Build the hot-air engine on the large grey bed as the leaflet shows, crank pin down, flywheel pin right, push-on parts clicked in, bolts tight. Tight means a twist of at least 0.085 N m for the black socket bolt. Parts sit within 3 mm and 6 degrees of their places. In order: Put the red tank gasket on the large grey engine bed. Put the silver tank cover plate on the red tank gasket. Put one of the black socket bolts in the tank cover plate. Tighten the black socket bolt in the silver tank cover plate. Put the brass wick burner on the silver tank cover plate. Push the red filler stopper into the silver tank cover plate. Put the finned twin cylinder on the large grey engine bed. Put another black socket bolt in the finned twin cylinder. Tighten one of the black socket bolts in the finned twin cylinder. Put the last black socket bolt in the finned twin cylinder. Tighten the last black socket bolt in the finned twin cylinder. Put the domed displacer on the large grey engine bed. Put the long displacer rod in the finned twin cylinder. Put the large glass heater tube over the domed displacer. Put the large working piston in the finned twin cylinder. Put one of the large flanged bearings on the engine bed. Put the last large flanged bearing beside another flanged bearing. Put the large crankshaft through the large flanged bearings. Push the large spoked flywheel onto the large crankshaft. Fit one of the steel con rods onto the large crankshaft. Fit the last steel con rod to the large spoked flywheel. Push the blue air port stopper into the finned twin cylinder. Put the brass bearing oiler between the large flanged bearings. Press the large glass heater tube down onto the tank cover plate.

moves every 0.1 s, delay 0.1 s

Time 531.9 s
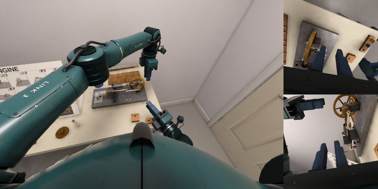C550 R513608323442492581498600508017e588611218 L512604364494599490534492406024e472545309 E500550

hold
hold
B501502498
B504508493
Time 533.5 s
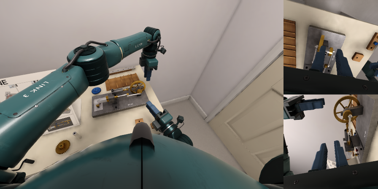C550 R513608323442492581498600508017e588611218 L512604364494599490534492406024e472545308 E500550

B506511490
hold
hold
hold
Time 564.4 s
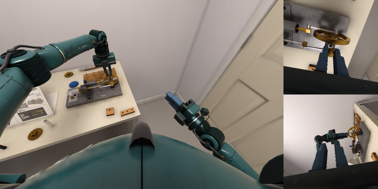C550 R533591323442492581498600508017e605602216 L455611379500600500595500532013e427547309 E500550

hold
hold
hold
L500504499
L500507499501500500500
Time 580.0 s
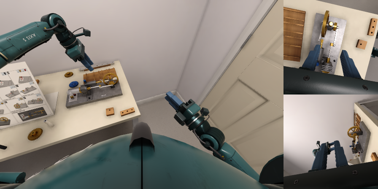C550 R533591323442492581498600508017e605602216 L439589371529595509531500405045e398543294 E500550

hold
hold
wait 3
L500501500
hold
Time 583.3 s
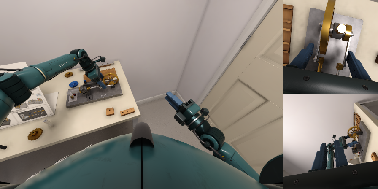C550 R533591323442492581498600508017e605602216 L444626376529595509530500405073e410559299 E500550

L499500503500501500500
hold
hold
hold
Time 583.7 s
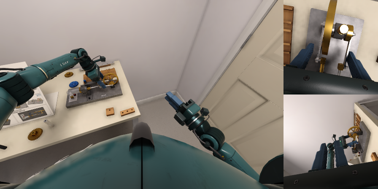C550 R533591323442492581498600508017e605602216 L444626377529595509529500404074e411559300 E500550

L501500498
L501499496500498500500
L501500495500497500500
L502500495500497500500
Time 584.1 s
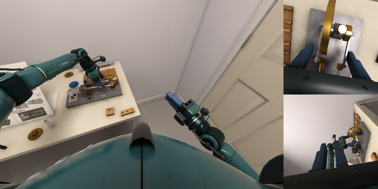C550 R533591323442492581498600508017e605602216 L444625376529595509530500405073e410558299 E500550

L502500496
L501500497
L500500498
L500500498500499500500
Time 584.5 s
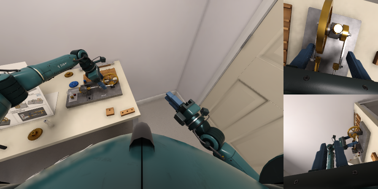C550 R533591323442492581498600508017e605602216 L445625374529595510532500405073e408558298 E500550

hold
hold
hold
hold
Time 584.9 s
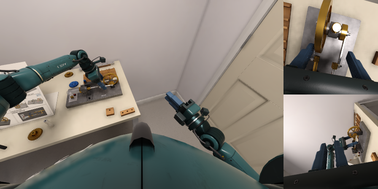C550 R533591323442492581498600508017e605602216 L445625374529595510533500406073e407558297 E500550

L499498503500501500500
L498495504
L496488502
L494480499
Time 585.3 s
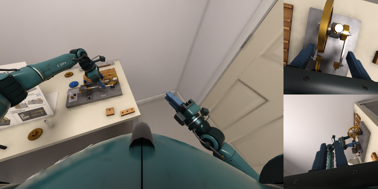C550 R533591323442492581498600508017e605602216 L444624375529595510532500405073e408558298 E500550

L493475498
L495473497
L496466497
L497460496
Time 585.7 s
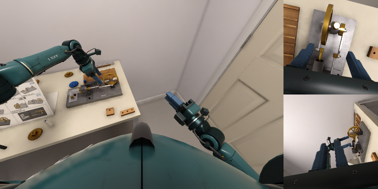C550 R533591323442492581498600508017e605602216 L442612374529595510532501405073e404553297 E500550

L497456495
L498457495
L498464496
L499475498
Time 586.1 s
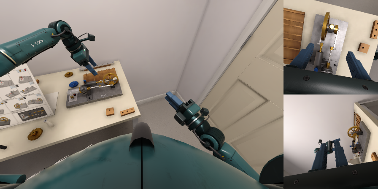C550 R533591323442492581498600508017e605602216 L441593372529595511533501405073e400546295 E500550

L499487499
hold
hold
hold
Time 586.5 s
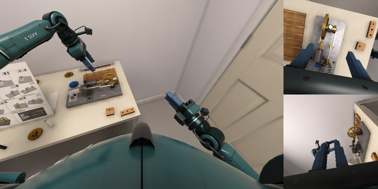C550 R533591323442492581498600508017e605602216 L440588371529595510533500405073e399543295 E500550

hold
hold
hold
hold
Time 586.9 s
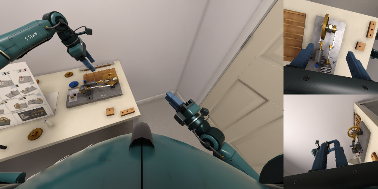C550 R533591323442492581498600508017e605602216 L440588371529595510533500405073e399543295 E500550

hold
hold
hold
hold
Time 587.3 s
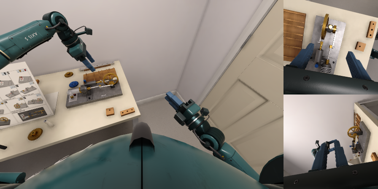C550 R533591323442492581498600508017e605602216 L440588371529595510533500405073e399543295 E500550

done
